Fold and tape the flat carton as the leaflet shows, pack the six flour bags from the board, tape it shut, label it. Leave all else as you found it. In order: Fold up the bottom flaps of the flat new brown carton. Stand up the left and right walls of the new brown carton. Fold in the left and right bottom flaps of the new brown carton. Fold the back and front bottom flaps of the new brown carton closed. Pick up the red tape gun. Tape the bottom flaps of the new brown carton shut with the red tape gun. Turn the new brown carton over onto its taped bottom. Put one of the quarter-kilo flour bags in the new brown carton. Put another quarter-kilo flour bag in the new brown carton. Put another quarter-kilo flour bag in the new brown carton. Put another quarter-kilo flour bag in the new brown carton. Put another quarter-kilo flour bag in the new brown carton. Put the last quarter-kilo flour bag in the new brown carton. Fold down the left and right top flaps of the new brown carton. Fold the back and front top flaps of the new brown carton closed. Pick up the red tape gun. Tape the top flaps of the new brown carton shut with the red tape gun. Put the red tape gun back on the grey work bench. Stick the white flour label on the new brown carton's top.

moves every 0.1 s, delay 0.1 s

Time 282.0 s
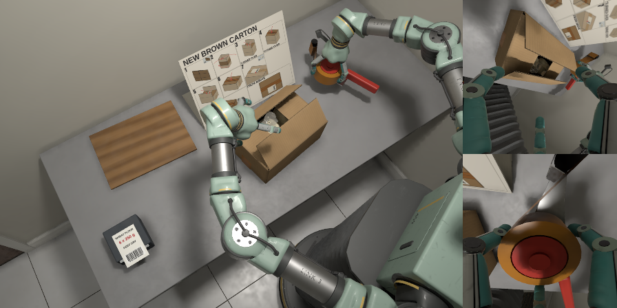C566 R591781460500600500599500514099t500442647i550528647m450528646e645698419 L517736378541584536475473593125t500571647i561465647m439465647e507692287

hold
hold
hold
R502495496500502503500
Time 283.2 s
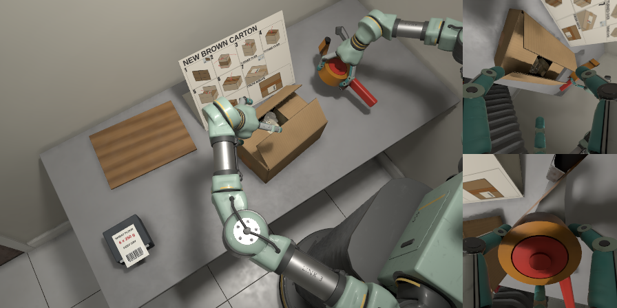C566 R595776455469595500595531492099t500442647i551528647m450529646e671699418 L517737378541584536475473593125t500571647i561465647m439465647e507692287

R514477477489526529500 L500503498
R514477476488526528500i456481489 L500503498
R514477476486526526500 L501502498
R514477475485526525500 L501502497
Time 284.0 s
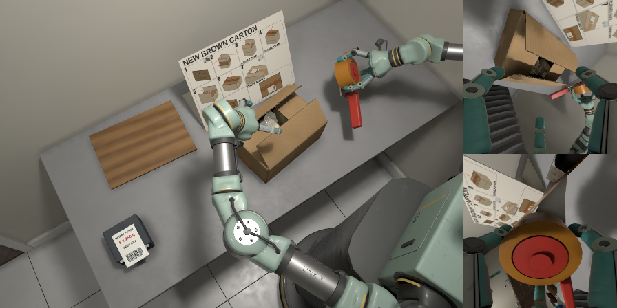C566 R602763441423563510544564437099t500443647i551529647m450529646e706702403 L517739378541584536475473593125t500571647i561465647m439465647e507694287

R511479475478525523500 L501502498
R509481473477524522500 L501502498
R506483472475523521500 L501502498
R502486471474521521500 L500502498
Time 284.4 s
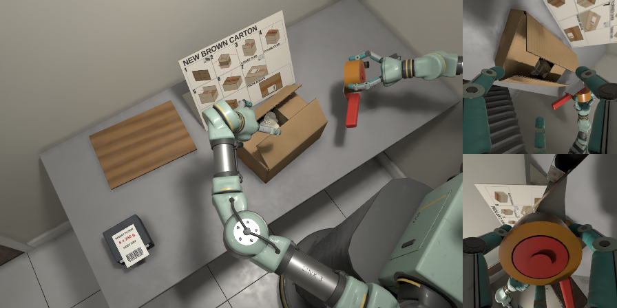C566 R605757434414547520509554416099t500443647i551528647m451530646e715701395 L517741378541584536475473593125t500571647i561465647m439465647e507695288

R498489471473520520500e503497497 L500503498e502503504
R495492473472520520500 L500503498
R492494476472520520500 L500503498
R490497482472520520500 L500503498
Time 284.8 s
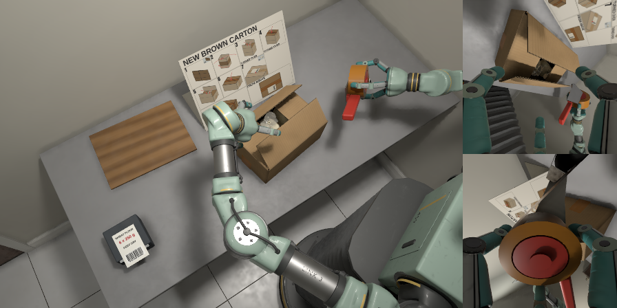C566 R605753427410534529480527406099t500443647i551528647m451529646e717699393 L517742378541584536475473593125t500571647i561465647m439465647e507695288

R487497490473520520500 L500503497
R484498500474521521500 L500503497
R481498509476522522500 L500503497
R478499517478523523500 L500503498
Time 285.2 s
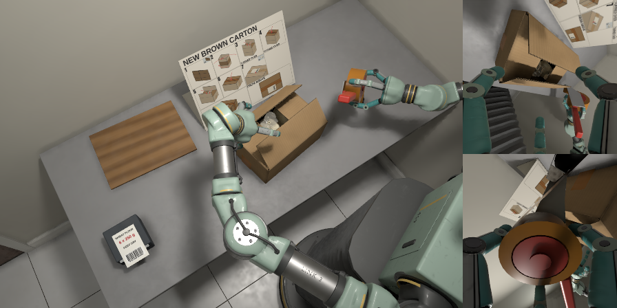C566 R601753423411525539458492410099t500443647i551528647m451529646e713701396 L517743378541584536475473593125t500571647i561465647m439465647e506696287

R477499522479523524500i455482489m542478489 L500503498
R476499525481523526500e450521529 L500503498
R476499525483523527500e447525527 L501503498500499500500
R477498523487522526500e447526524 L501502497
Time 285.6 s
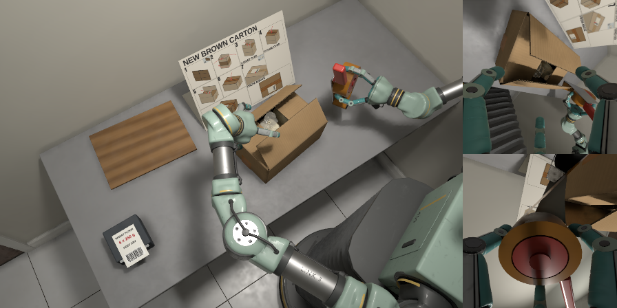C566 R594753430418514556444460428099t500443647i551528647m450529646e701705405 L517745378541584536475473593125t500571647i561465647m439465647e506697287

R480498521490520524500 L501501497
R484497516493515519500 L501500497
R489497511495511514500 L501500498
R494497506 L501500498
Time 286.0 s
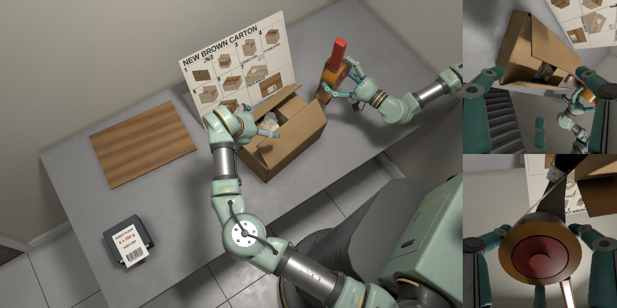C566 R588753438430502571444437446099t500443647i551528647m450529646e687713412 L517746378541584536474473593125t500571647i561465647m439465647e506698287

R497497502
R499498500500502502500
hold
hold
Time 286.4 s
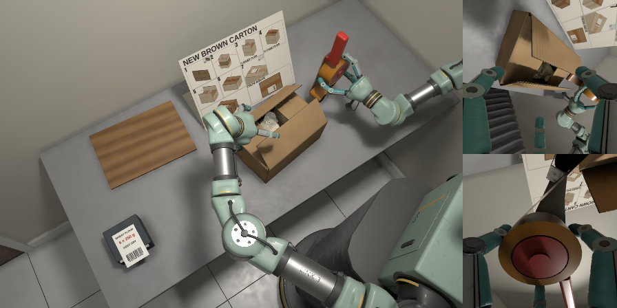C566 R587753440434500575445432451099t500443647i551528647m450529646e683715413 L517746378541584536474473593125t500571647i561465647m439465647e506698287

R500497498
hold
L501499498
R500500498 L501504498
R499504497 L502511499501500499500t500499500i499500500m501501500
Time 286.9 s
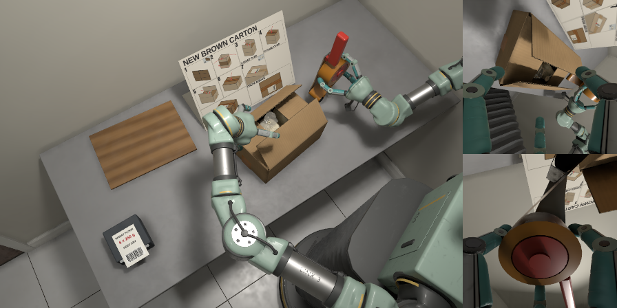C566 R586753440434499575445432451099t500443647i551528647m450529646e682716413 L517746378541584536474473593125t500571647i561465647m439465647e506698287

R497510496 L503523500
R496514495500499499500t500527497m543478488 L504534502502500498500t500496500i497502500m503502500
R495518494 L505543502t500496501i496502501m504502501
R494519493 L505548503502500499500t500498500i498501500m503501500
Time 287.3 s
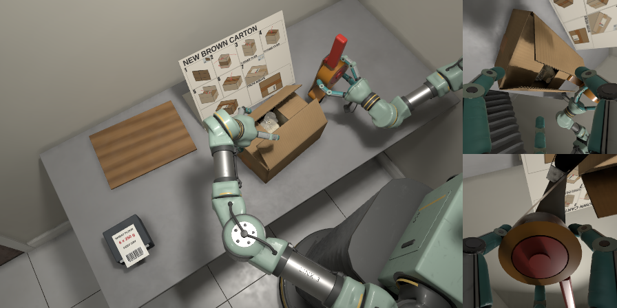C566 R586756440434499575445432451099t500443647i551528647m450529646e681717413 L517752379542583536474472593122t500569647i560465647m440466647e506702287

R494517493 L506548502t500497500i497502500m504502500
R495514493 L505546501501500499500
R496510494 L504541501t500497500i497502500m504502500
R497507494 L504537500t500502500i497502500m504502500
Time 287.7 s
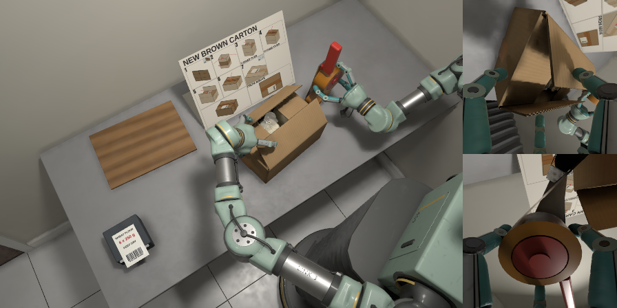C566 R584762438433500575445432451099t500443647i551528647m450529646e677721413 L519767380543582538474471592114t500566647i556468647m444468647e508711289

R497503495 L503532499t500501500i501500500m501500500
R497501496 L503528499t500495501i496502501m505502501
R495500495 L503524499t500490501i493504500m508502501
R493499494 L502520499
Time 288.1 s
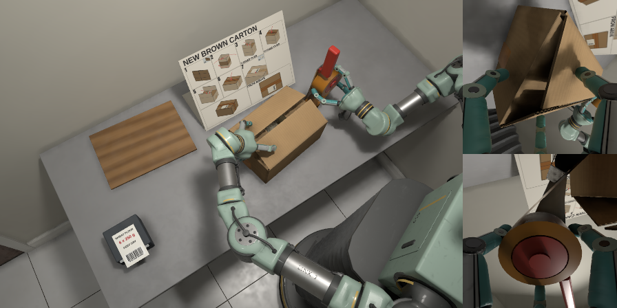C566 R583764437433500575445432451099t500443647i551528647m450529646e675723413 L519776381544581539473471592114t500569646i554469647m443470646e510718290

R491499491 Lt500492501i494503500m511504501
R489498490e486504502 Lt500490501i494503500m513505501
R489498489 L501510498i496502500m512504501
R489498490
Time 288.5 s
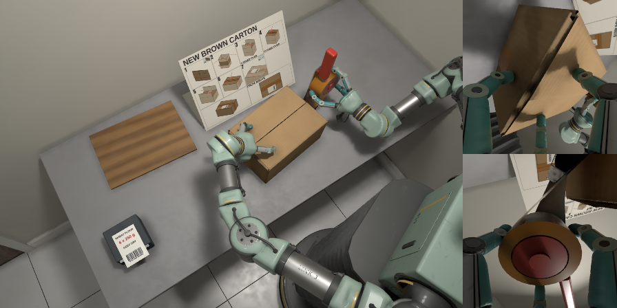C566 R581764435433500575445432451099t500443647i551528647m450529646e673725414 L519779381544580539474470592105t500565646i547473647m445471646e511720290

R491498492 Lt500490501i496503500m513504501
R493498493
Rt500527497i454485489m542477488 Lt500491500i498502500m511503500
Lt500493500i499501500m510503501
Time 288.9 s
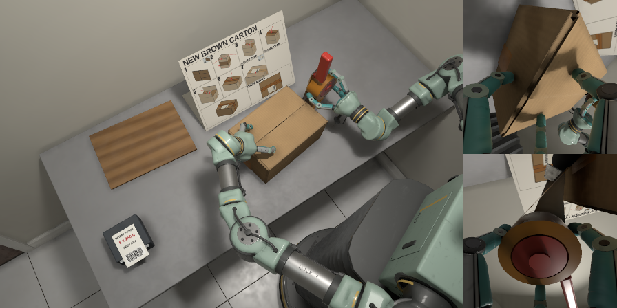C566 R579764433434500575444433450099t500442647i552526647m452529646e670726414 L519779381544581539474470592104t500564647i547473647m445471646e511720291

Lt500494500i501500500m509502501
L502508498m508502501
Lt500495501i501500500
Ri453486489m541476488 Lm507501501
R497497496 Li501499500
R497495496498500502500
R496492495
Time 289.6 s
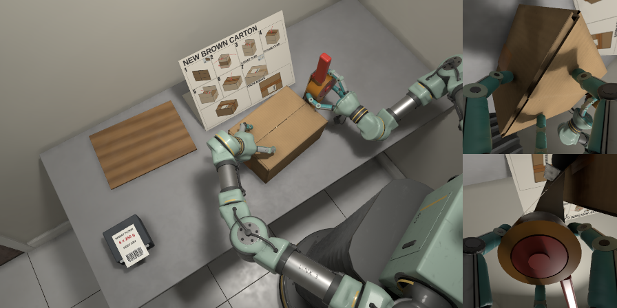C566 R578764433434500575444434450099t500442647i552526647m451529646e670726414 L520779381545580539474470592106t500564646i549472646m444471646e511720291

R496487495499500502500t500527497i453487489m541475488 Li502499500m505500501
R495481495499500501500
R495475494500500500500
R495471494500500500500i452488488
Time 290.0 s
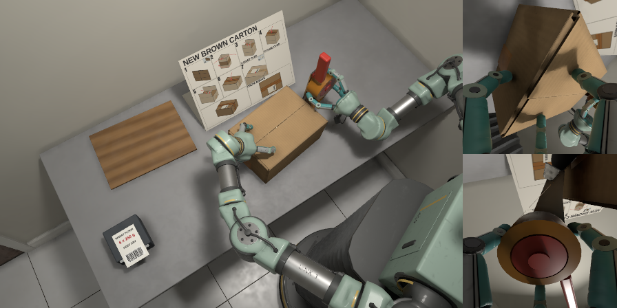C566 R578762432434500575443436449099t500441647i552526647m452529646e670725414 L519779381545580539474470592107t500564646i550471647m444471645e511720290

R495469493501499499500 Lt500494500i499501500m507501501
R495469494501499499500e500486503 Li498501500m508501501
R494470493502499498500 Li497502500
R493472493503500497500 Lt500493501
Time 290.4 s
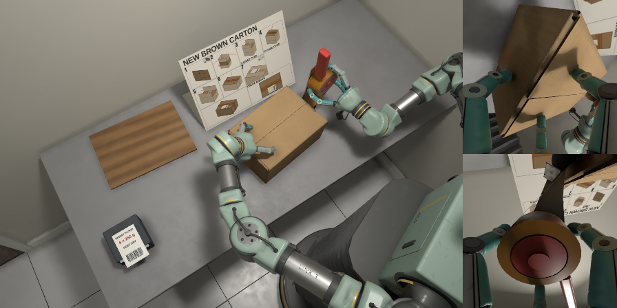C566 R577754432434500575441439447099t500441647i552526647m451528646e671721415 L520779381545580539473470592107t500564646i550471646m444471645e511720290

R492475491504500496500 Lt500494501i499500500
R490479490504500496500 Li499500500m509501501
R488484488505500495500i453488488m541476489 Lt500495501m508501501
R486489487505500494500
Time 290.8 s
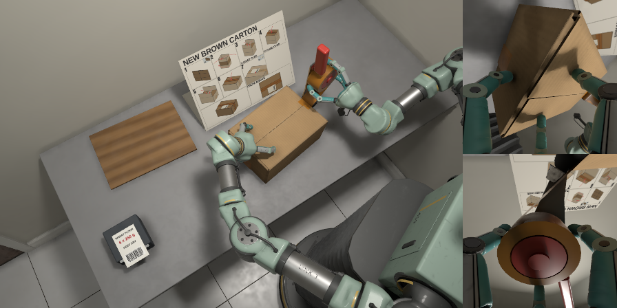C566 R575747430434500575438445444099t500441647i550528647m450527646e670718416 L520779381545580539473470592107t500564646i549472646m444471645e511720291

R485495486506500494500i455485489m543478489 Li500500501
R484499484506500494500
R483502483506500494500i457483489m545480488e472508501 Li502499500m506499501
R481503482506500493500 Li501500500
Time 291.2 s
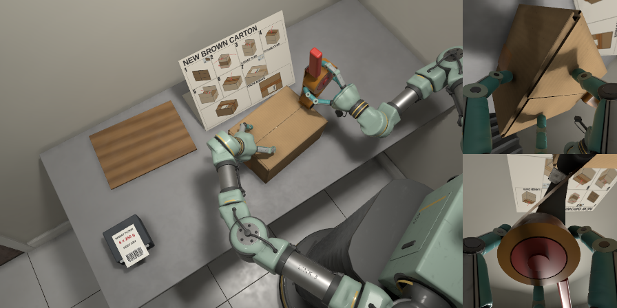C566 R570745426434500575434453441099t500442647i548530646m448526647e665720416 L520779381545580539473470592107t500564646i549471647m444471645e511720291

R479503481506500493500 Lt500493501i498501500m508501502
R478504479506500493500 Lt500492501i496502500m510502502
R476504477505500494500i459482490m546481489
R473504475504500494500 Li496502500m511503501
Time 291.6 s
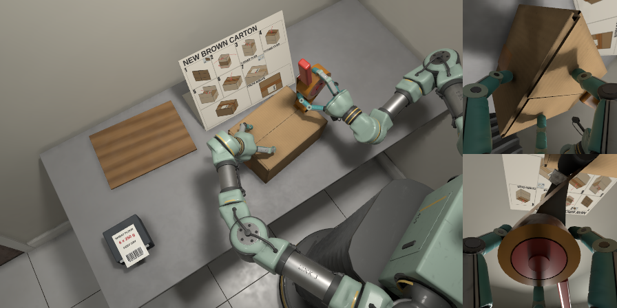C566 R564745421434499575431461439099t500443647i547531646m447527646e656723416 L520779381545580539473470592106t500564646i549472647m444472646e511720291

R471504473503500495500i460480490m547482489e458516493 Li497501500m511502501
R470505472502500495500 Lt500493501i498501500m510502501
R471505473502500496500i461479490m548482489 Li499500500m509501501
R474505476 Lt500494501
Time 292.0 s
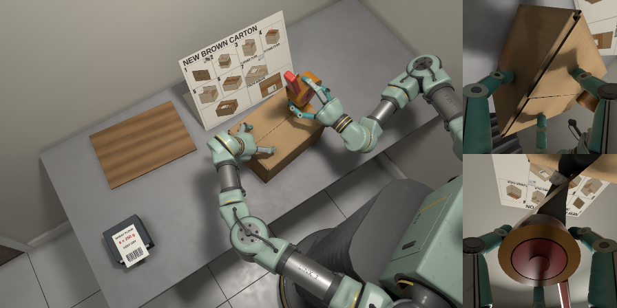C566 R556745413434499575429468437099t500443647i547531646m446528646e645727415 L520779381545580539473470592106t500565646i548472647m444472646e511720291

R480505481501500497500 Li500499500m508500501
R485505486
R491505491i461478490m548483489
Lt500495500
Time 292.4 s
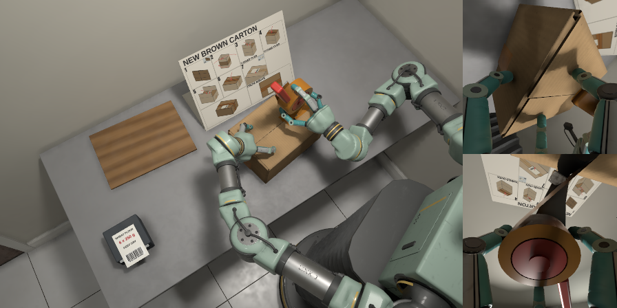C566 R549745407434499575428471437099t500443647i547531646m447528646e636731412 L520779381545580539473470592106t500565646i549472647m444472646e511720291

Li501500500m507500501
hold
Li502499500m505499501
hold
L501506498
R500506498 L498502496t500493501i499501500m507500501
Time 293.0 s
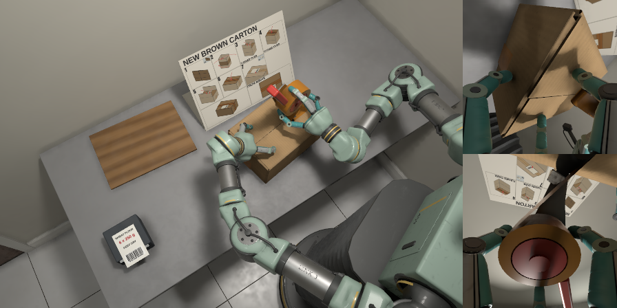C566 R548745406434499575428472436099t500443647i548530646m448529646e634732411 L520779381545580539473470592108t500565646i550471647m444472645e511720291

R499506497500499498500t499525497i461478490m548483488 L495496493t500492501i497502500m509501501
R497506496501499497500 L488484487498500503500t500491501i496502500m510501501
R495505494502500496500 L481472481498500503500t500490501i494503500m512502501
R493506491503500495500e487499497 L475457475498500503500t500491500i492505499m512504500
R491506489504500493500e484500495 L472445473499499503500t500493500i491505500m510505500
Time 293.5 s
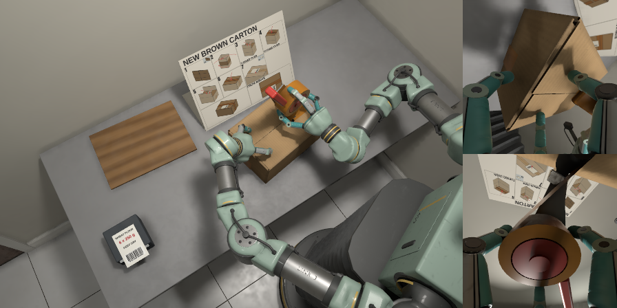C566 R547745406434499575428474436099t500444647i548529646m448530646e633732411 L517777378543582538474471592094t500557647i547473647m452473646e509718288

R488507487506500492500 L472438472499499503500t500503500i505497500m495497500
R489507488506500492500 L477444476500499503500t500505500
R492507491504500494500 L486462484
hold
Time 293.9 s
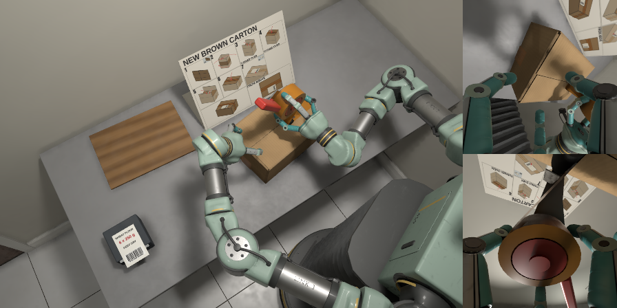C566 R543745402434499575426483435099t500444647i549527646m449532646e628733410 L508760371540584538474471592092t500555647i546473647m454473647e503706280

Rt499524497i459483490m545478488
L500497499
R502505500
R501498500500500500500 L501499499
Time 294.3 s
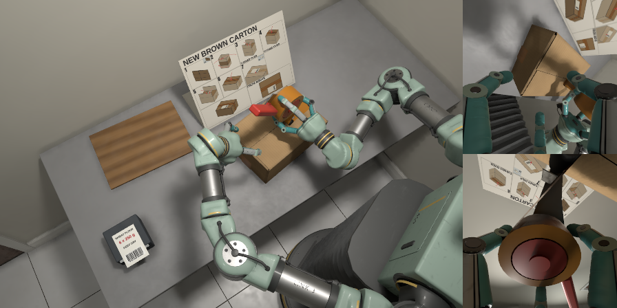C566 R542745401434499575426487434099t500444647i549526646m449533646e626733409 L506755369539584538474471592097t500557647i549472647m451472646e502703278

Rt499524498i459484491m545477489
hold
Rt499524498i458485491m545476488
Rt499524497i458485490m546475487
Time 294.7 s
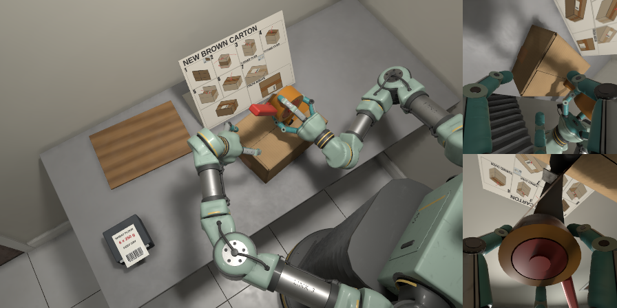C566 R542745401434499575426488434099t500444647i550527646m450532646e626733409 L506756369539584538474471592097t500557647i549472647m451472646e502703278

Rt499524498m545475488 L502498499t500499500m501500500
R501500498
R500501498 L501497499t500498500i499501500m502501500
R497503496501500499500t499524497i458486490m544476488 L499490497501500501500t500497500i496503500m504503500
R494505494502500497500 L497482494t500501500i499500500m501501500
R490507490504500494500 L493468490502499503500t500499500i498501500m503502500
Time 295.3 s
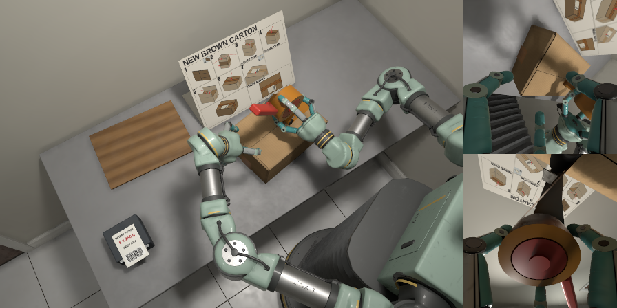C566 R542745401434499575426488434099t500443647i549527646m449532646e626733409 L506755369539584538474471592094t500555647i548473647m453472646e502703278

R487509487505500492500t499524498i459487491m544475489 L489456487503499504500t500501500m501500500
R484511484507500490500 L486445484504498505500t500499500i497502500m503502500
R482512482508500489500 L484437483504498506500i499500500m501501500
R480512481508500488500t499524498i459489491m543474489e472502486 L484433483504498506500t500499500i498501500m502501500
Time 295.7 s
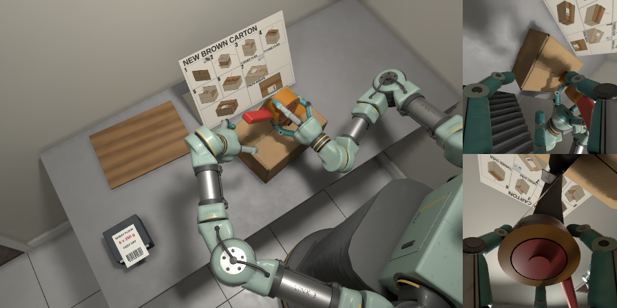C566 R538746398434499575425498434099t500443647i549526646m449532646e621734407 L503744366536584541474467591091t500555647i546474647m455474646e500696273

R479512480508500488500e471501485 L485432484505498506500t500495500i494504500m506504500
R478512478509500488500e469501483 L493438490504498507500i496503500m504502500
R476512476509500488500t499524498i459492492m542472489 L503447499504498508500t500494500i496503500m504502500
R473514474510500488500 L519460512503497509500t500495500i496502500m504502500
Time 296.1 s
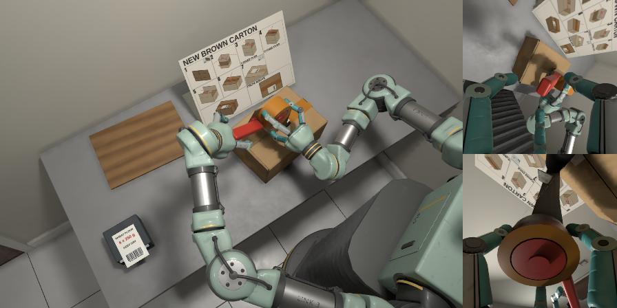C566 R532749393434499575426517435099t500443647i549525647m449533646e613734402 L498724361529584546475461588081t500551647i541476647m459477646e499685267

R471515472510499487500 L533472525502497510500t500494500i496502500m504502500
R469515470510499487500t499524498i459494492m542471489 L545484536501497510500t500495500i496502500m504503500
R468515469509500488500e462501469 L551494543501497511500t500494500i496502500m504503500
R469514470507500490500 L554505546500498509500t500495500i496502500m504503500
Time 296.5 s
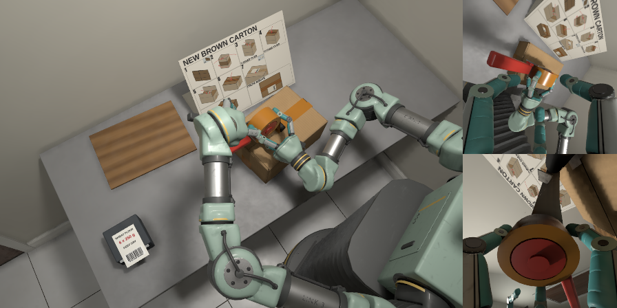C566 R523753385434499575430537439099t500443647i549525647m449532646e603736395 L505713367519585548476456587071t500544647i537478647m463479647e502677270

R471512471506500492500 L554514545500498508500t500494500i494503500m506503500
R473509474503500495500t499524498i459496492m541470489 L551524543t500495500
R476507476501499497500 L549533542t500495500i495503500m505502500
R478505478 L546540539t500495500i495503500m504502500
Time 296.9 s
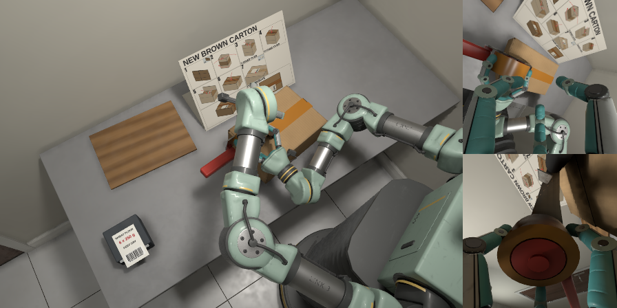C566 R513756377434500576435552444099t500443647i549525647m449532646e592736386 L520717381510587549478454586058t500537647i532481647m469482647e507675283

R480504479499499500500 L544546537t500495500i495503500m504502500
R481503481t499524498i459497492m541469489e481496478 L539550533t500497499i496502499m504502499
R484503483498500501500 L534556528t500499500i499501500m501501500
R486503486 L528560523t500497499i497502499m502502499
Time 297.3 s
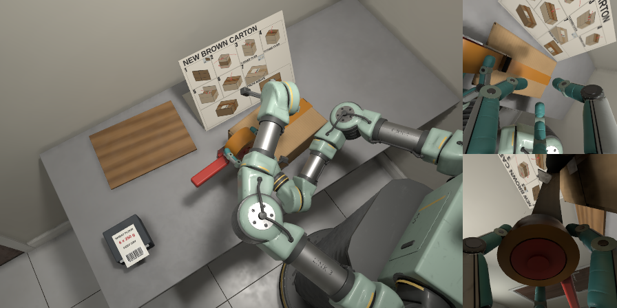C566 R507757371434500575437555445099t500442647i549525647m449532646e586736379 L534730392510587548478454586046t500532647i527484647m473484646e513682295

R488503487t499524498i459498492m540469489 L522565517t500494499i493504498m506504498
R490502489498500502500 L517565513t500499500i499500500m501500500
R490502489 L513563510i502499501m498499501
R491502490 L511557507
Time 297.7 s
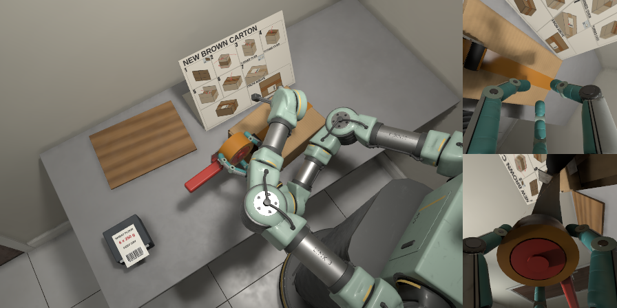C566 R502757367434500575438556446099t500442647i548525647m448531646e582735374 L541749399510587549478454586037t500528646i522487645m477487645e517694302

R491502489497499502500t499524497i461498492 L508550505m498499501
R490501489 L505540502
R488501487t499524498m541469489 L503531501
R485500484496500503500t499524498 L501521500
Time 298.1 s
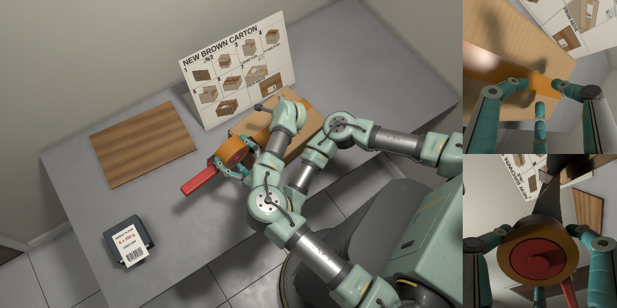C566 R499758364434500575438557446099t500442647i548526647m448531646e580734371 L544766401510587549478454586043t500530646i525485647m474485647e520705305

R482500482t499525498i462499493 L501514499
R481501481496500504500t499525498e485495474 L501508499
R483503482t499525498
R489504489t499524497i464494493 Li503497501
